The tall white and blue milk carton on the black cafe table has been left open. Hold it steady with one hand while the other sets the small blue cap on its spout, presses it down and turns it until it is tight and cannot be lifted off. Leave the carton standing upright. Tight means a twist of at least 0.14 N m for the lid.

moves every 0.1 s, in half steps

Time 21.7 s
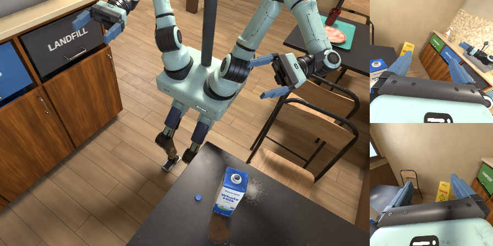C551 R434602411464507407407487535094e467588539 L554612380405507469468467589094e584579462

hold
L494510495498502495500
L482526486496504487494
L466548474490508475500
L452566462486510466495
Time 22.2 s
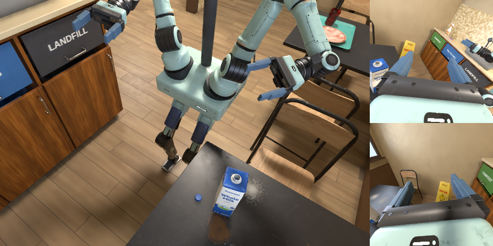C551 R434602411464507407407487535094e467588539 L552615378405512471468471590088e584579460

L445578454483512460500
L442584452483512455496
L442586452483512455500
L442586452483514455496
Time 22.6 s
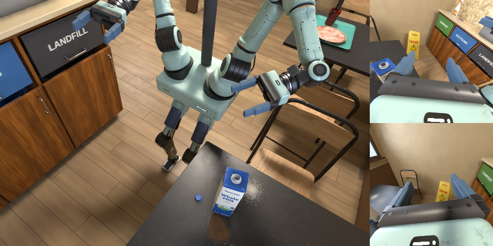C551 R434602411464507407407487535094e467588539 L543628370408531475470487594079e584578452

R509506496501500498500 L444586451484514456500
R524518488504500497500 L445586449485514454496
R546532476509500496500 L445584449485512454500
R566542469512498495500 L445584449484514453496
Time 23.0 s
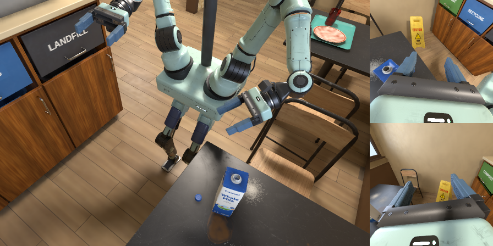C551 R436605410464509407407488535094e468587537 L534642362417552479476502597071e582578442

R576550462513498493500 L445584449485514454500
R582554459513498493500 L447584450485514454496
R582556459513500493500 L449586451487514455500
R584556460513500493500 L451586450487516455496
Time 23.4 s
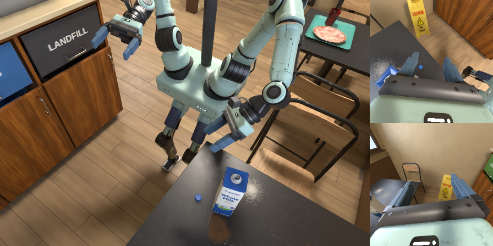C551 R447612404465516408406489534094e470583530 L526654355429568480485514598063e579579431

R584556460513500493500 L458590451487516455500
R584556460511498492500 L459592452488516453500
R582556459510498494500 L466594453490516454500
R582554459510498494500 L471596456490516454500
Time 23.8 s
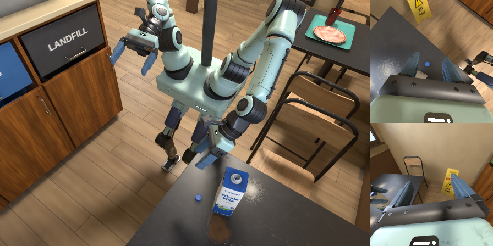C551 R462622397466524409406491533094e467580518 L518671347449584481501523597059e574583417

R584554460509500496500 L479600458493518453500
R585552458507500495500 L486604461494518454500
R584552460507500495500 L498606465499518454500
R583552457505498494500 L507608470501518454500
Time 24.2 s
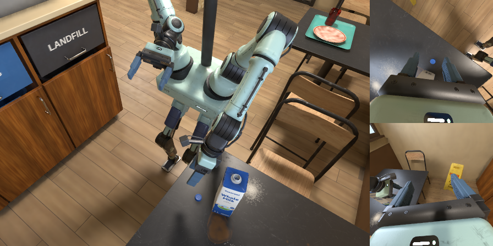C551 R476630390467529410406492532094e463579501 L515687340470594483517523596059e566590403

R584552460505498496500 L517608475508518454500
R585552458 L525608482516516456500
R577548463502500496500 L531598489521512464500
R567542467 L530584495524508472500
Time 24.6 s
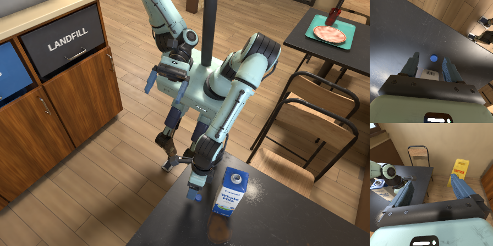C551 R489639383468532411405493532094e461582480 L518705337492599491530511595059e555600391

R548530477 L523558498520504483500
L513532500
hold
hold
